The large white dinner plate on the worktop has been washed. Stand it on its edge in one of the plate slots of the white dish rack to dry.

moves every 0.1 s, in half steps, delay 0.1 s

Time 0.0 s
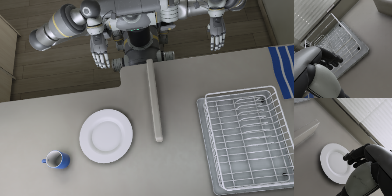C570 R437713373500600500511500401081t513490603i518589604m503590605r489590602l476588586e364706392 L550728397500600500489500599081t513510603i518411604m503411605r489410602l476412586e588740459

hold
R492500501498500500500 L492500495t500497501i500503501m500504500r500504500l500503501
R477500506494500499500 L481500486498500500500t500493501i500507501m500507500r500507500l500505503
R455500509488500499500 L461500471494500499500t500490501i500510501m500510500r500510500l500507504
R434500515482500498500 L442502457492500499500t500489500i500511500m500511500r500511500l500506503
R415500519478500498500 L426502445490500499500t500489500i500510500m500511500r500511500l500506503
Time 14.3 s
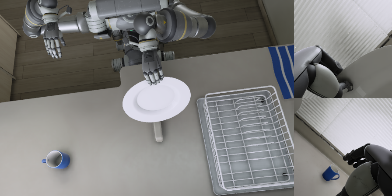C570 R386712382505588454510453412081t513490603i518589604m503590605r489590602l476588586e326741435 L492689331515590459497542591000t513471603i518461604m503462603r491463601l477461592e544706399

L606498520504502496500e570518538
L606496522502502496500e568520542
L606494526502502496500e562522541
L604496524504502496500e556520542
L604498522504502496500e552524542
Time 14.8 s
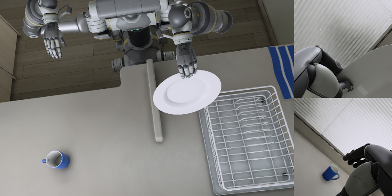C570 R386712382505589454510453412081t513490603i518589604m503590605r489590602l476588586e326741435 L521690336517591462500539592000t513471603i518461604m503462603r491463601l477461592e561712409

L606496522502502496500e547520544
L606494522502502496500t502467481r500504497l501502499
L606494522502502496500
L604496522505500494500
L604498522505500494500e522522521
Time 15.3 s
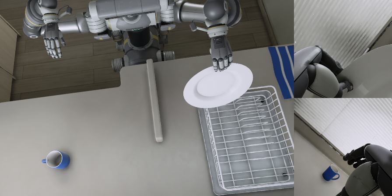C570 R386712382505589454510454412081t513490603i518589604m503590605r489590602l476588586e326741435 L553690343519592466503535594000t513471603i518461604m503462603r490463601l478462591e572718420

L598496521502502496500
L592500520
L580502519500500498500
L567502515
L549502512500500498500
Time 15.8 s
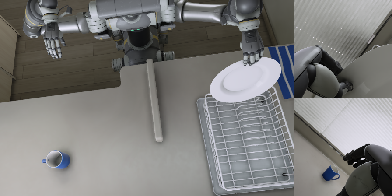C570 R386712382505589454510454412081t513490603i518589604m503590605r489590602l476588586e326741435 L574691347520592466504534594000t513471603i518461604m503462603r490463601l478462591e577723425

L535502508
L520500504
L508496503
hold
hold
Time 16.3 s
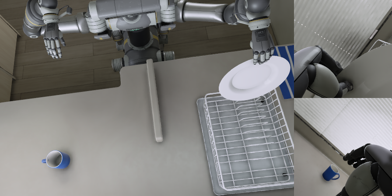C570 R386712382505589454510454412081t513490603i518589604m503590605r489590602l476588586e326741435 L580692348520592467504533594000t513470603i518461604m503462603r490463601l478462591e578724427

hold
L498496502
hold
L498496504r500503498l499501499
L496496504
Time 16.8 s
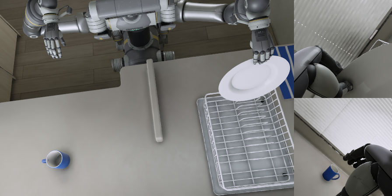C570 R386712382505589454510454412081t513490603i518589604m503590605r489590602l476588586e326741435 L579692348520592467504533594000t513470603i518461604m503462603r490463601l477462591e578724427

hold
hold
hold
E510497
E535491
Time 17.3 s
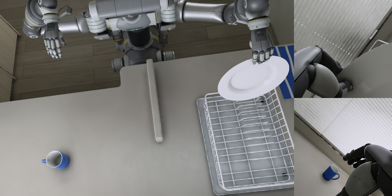C570 R386712382505589454510454412081t513490603i518589604m503590605r489590602l476588586e326741435 L579692348520592467504533594000t513470603i518461604m503462603r489463601l477461591e578724427

E568482
E598474
E613469
E609470
E585477
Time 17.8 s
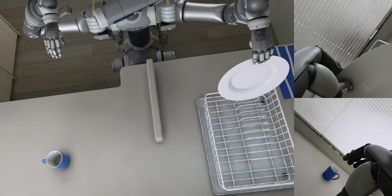C570 R386712382505589454510454412081t513490603i518589604m503590605r489590602l476588586e326741435 L579692348520592467504533594000t513470603i518461604m503462603r489463601l477461591e578724427

E551486
hold
hold
Lt501467481i496521487m502508495r502504499l498501500
hold
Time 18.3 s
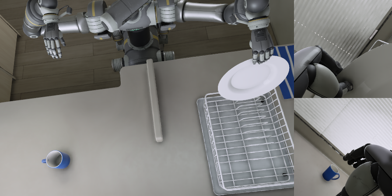C570 R386712382505589454510454412081t513490603i518589604m503590605r489590602l476588586e326741435 L579692348520592467504533594000t513470603i518461604m503462604r489463601l477461591e578724427

hold
hold
L503506491506500500500m502509494r501505497l499502499
L507518481510500501500
L509532467516500501500
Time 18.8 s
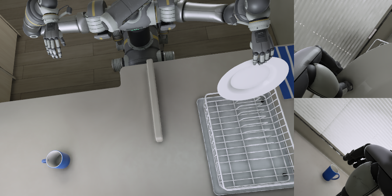C570 R386712382505589454510453412081t513490603i518589604m503590605r489590602l476588586e326741435 L580694346520593470504530595000t513470603i518461604m503462604r491463602l477461591e577724425

L512540462518498501500e485488475
L511536457521498501500m501508495
L508528457518500501500l500500501
L503522456518500501500
L503520456517500500500
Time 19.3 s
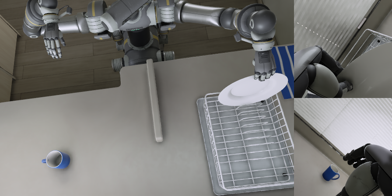C570 R386712382505589454510453412081t513490603i518589604m503590605r489590602l476588586e326741435 L583704335518598488503512599000t513470603i518461604m504462604r491463602l477461592e571720416

L502520460516500501500
L501522465513500501500m500507495l501501499
L501528473508500500500
L501534482506500500500
L504534490504500499500
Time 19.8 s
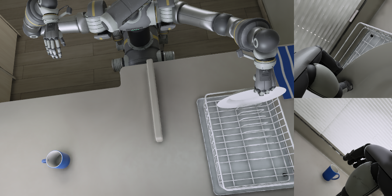C570 R386712382505589454510454412081t513490603i518589604m503590605r489590602l476588586e326741435 L583712327517599499503501600000t513470603i518461604m505462604r491463602l477461591e564719408

L500528494
L499520499
L500516500
L500510500
L497506500
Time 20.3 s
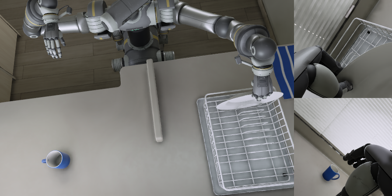C570 R386712382505589454510454412081t513490603i518589604m503590605r489590602l476588586e326741435 L584719326517598500503500600000t513470603i518461604m505462604r491463602l477461591e567723409

hold
L500498500500500500500i496521488m500506496r501505496
hold
Lm500508495l501501500
L499502501500500500500t500473487i497516491r500504498
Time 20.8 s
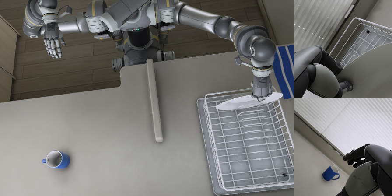C570 R386712382505589454510454412081t513490603i518589604m503590605r489590602l476588586e326741435 L584719326517599500503499600000t513470603i518461604m504462604r491462601l477461591e567723409

Lt500491497i499506498m501502499r500501500l501500500
Lt500501500i500499500m499500500r500500501l500499500
L501504499m499499500r500499500
Lm499499500l499499500
Lt500499500i500498501m499498500r500498500l499498500
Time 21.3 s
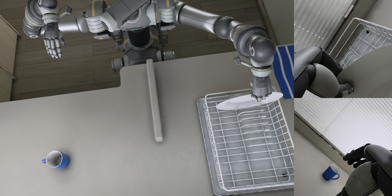C570 R385712382505589454510454412081t513490603i518589604m503590605r489590602l476588586e326741435 L583719326517599500503499600000t513474603i518461604m503461604r491462601l477460591e567724409

L501498501t500501499i500496501m499496500r500496500l499496500
L500488500t500505500i500489501m499491500r500490501l499493500
L497474497t500510501i500482500m500489501r499487501l499487500
L494456497497500500500t500512501i500481500m499486501r499485502l500485501
L490444502t500512501i500484499m501488500r500486500l500484501
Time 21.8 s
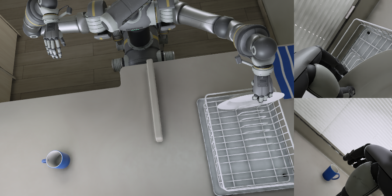C570 R386712382505589454510454412081t513490603i518589604m503590605r489590602l476588586e326741435 L583713325517599499503500600027t513484604i518442605m502447605r490446603l476445592e564720407

L482442519492502500500t500511501i500489500m501485501r500486500l500487500
L472448534483502500500t500511501i500490500m501486501l500487500e532502539
L468462553476504502500t500511500i500490500m501486500r500488500l501487499
L462474569473506502500t500511500i500489500m500488500r500487500l501490499
L459486571475504500500t500507500
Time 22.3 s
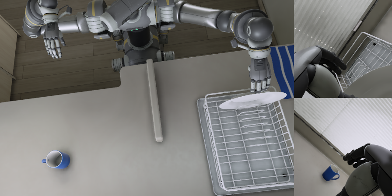C570 R386712382505589454510454412081t513490603i518589604m503590605r489590602l476588586e326741435 L574702337516597480506519598062t513501605i518426605m503426605r490427603l477425591e572722417

L462492566477504500500t500503500
L471494547484504502500t500499500l500499500
L483496526493502502500t500497500
L493500507t500497500l500499500
L499500501499500501500t500497500l500498499
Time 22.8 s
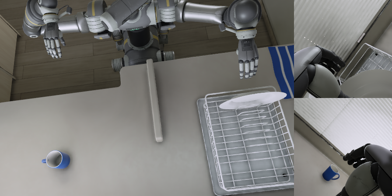C570 R386712382505589454510454412081t513490603i518589604m503590605r489590602l476588586e326741435 L569701346516594471508528596063t513500605i518423605m503424606r490423603l477423591e579728426

hold
hold
hold
hold
L501500499
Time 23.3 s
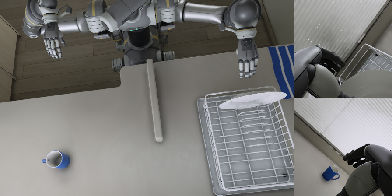C570 R386712382505589454510454412081t513490603i518589604m503590605r489590602l476588586e326741435 L569701346515594470507529595062t513498605i518423605m503424605r490423603l478425591e579728426

L503500497
hold
hold
hold
hold
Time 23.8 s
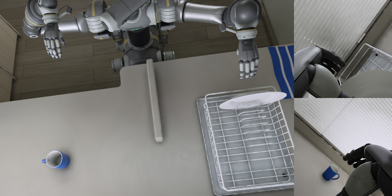C570 R386712382505589454510453412081t513490603i518589604m503590605r489590602l476588586e326741435 L569701345515594470507529595062t513498605i518423605m503424605r490423603l478425591e579728426

hold
hold
hold
hold
hold
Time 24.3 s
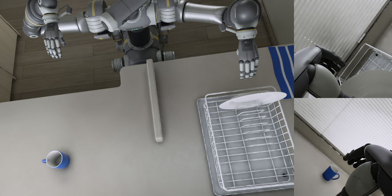C570 R386712382505589454510453412081t513490603i518589604m503590605r489590602l476588586e326741435 L569701345515594470507529595062t513498605i518423605m503424606r490423603l478425591e579728426

done
